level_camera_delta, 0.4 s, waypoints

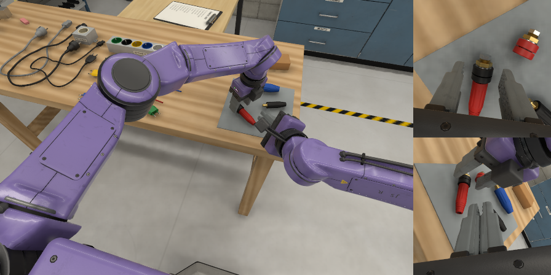R 159 472 405, -19 40 89, 41 -79 45, 5. L 108 536 519, -11 98 17, 81 -1 59, 46. Camera 575, 0 81 58, 100 0 0

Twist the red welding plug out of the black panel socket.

R498533534467508565495 L501487499495500497459
